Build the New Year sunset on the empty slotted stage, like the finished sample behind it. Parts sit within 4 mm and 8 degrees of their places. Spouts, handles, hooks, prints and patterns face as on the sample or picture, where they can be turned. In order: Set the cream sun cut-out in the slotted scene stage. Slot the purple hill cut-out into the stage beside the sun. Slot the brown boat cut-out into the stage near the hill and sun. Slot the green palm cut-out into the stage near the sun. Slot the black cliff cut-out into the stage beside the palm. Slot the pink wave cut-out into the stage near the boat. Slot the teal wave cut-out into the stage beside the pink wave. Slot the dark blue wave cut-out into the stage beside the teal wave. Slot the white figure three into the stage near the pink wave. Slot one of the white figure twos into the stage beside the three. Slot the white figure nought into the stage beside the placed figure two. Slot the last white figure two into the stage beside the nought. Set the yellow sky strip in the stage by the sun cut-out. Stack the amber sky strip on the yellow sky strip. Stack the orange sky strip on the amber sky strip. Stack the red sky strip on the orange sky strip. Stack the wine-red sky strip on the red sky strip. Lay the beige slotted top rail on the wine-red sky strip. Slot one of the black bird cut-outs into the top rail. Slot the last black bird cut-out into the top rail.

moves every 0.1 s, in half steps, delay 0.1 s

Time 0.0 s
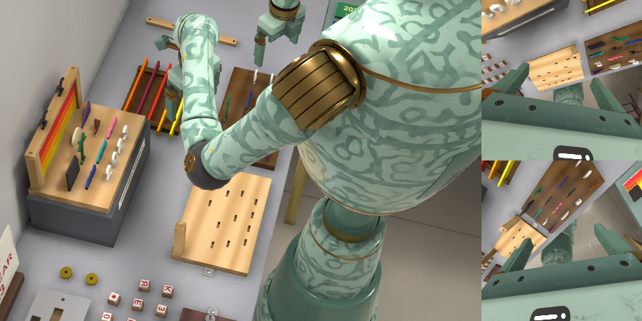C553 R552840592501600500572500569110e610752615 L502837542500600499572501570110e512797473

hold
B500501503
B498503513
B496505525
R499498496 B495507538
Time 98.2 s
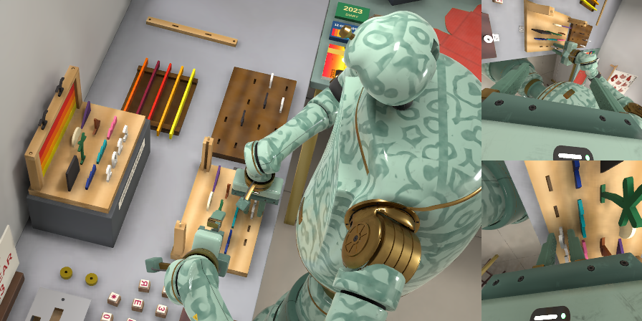C553 R543902518500600500402500522022e594845569 L516834453519564574515423562110e548806354

R501462503
R503460516
R505466538e513486528
R510476567e525474549
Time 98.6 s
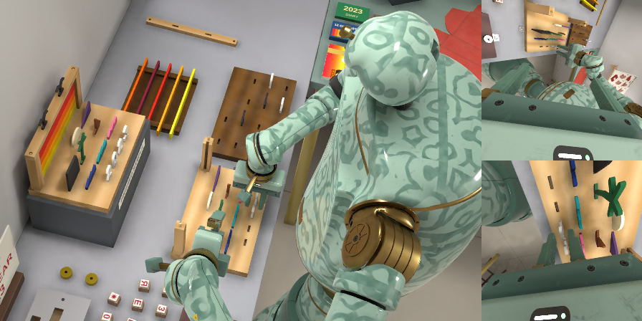C553 R543894519500600500402500522022e594845570 L516834453519564574515423562110e548806354

R513486594
R514492607
R516494610
R516496610
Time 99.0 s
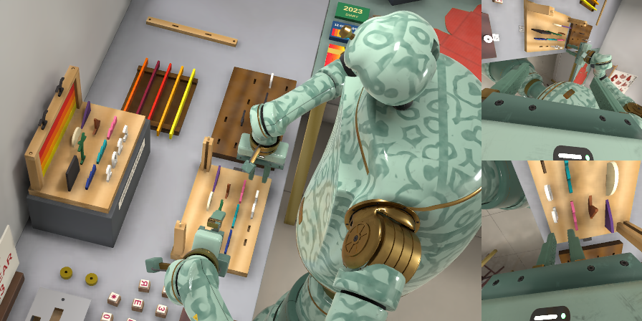C553 R545890538500600500402500522022e600836585 L516834453519564574515423562110e548806354

R515498612
R515500612e535422557
R517500612e531420549
R517500612
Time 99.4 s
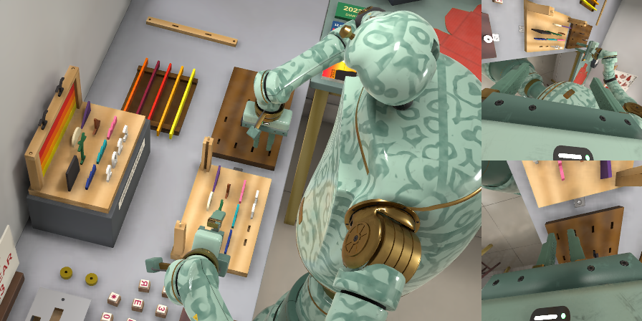C553 R548890562500600500402500522022e607819600 L516834453519564574515423562110e548806354

R518500611
R516500610
R515498612
R515498612e492428523
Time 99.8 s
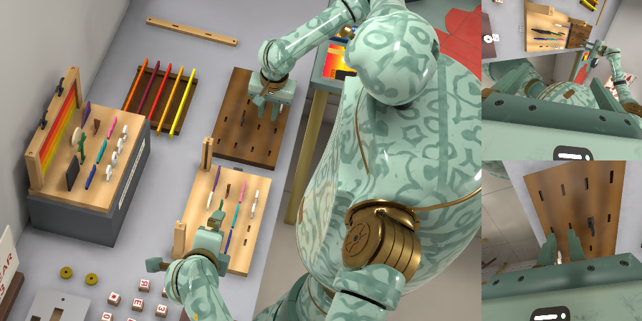C553 R551890587501600500402500522022e610800609 L516834453519564574515423562110e548806354

R515500612e488438517
R516504608
R515508605
R513514588
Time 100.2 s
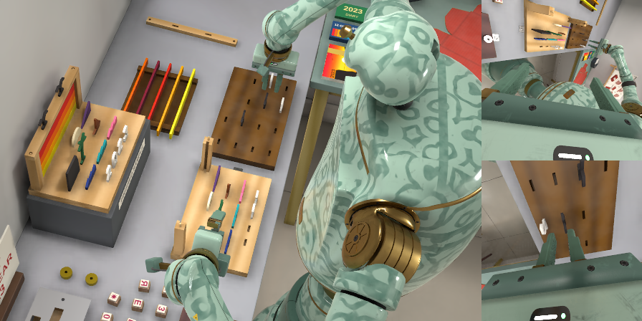C553 R554890611500600500402500522022e607786613 L516834453519564574515423562110e548806354

R508522560
R506532532
R503540510
R499540497
